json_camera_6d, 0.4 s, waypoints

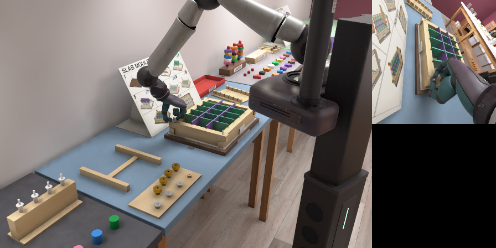R -46 -9 1407, -1 90 43, 88 -20 43, 8, tips 18 30 107, 18 62 108, 6 45 64, -10 42 57, -22 41 52. Base. Camera 1524, 1 -90 -44
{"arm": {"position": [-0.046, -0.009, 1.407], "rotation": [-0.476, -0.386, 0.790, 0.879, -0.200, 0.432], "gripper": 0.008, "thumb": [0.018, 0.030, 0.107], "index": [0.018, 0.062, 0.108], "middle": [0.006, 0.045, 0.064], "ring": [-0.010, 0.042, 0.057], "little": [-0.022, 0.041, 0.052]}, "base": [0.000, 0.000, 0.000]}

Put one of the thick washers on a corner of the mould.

{"arm": {"position": [-0.046, -0.009, 1.407], "rotation": [-0.476, -0.386, 0.790, 0.879, -0.199, 0.432], "gripper": 0.012, "thumb": [0.018, 0.026, 0.108], "index": [0.018, 0.065, 0.108], "middle": [0.006, 0.045, 0.064], "ring": [-0.011, 0.042, 0.057], "little": [-0.021, 0.041, 0.052]}, "base": [0.000, 0.000, 0.000]}
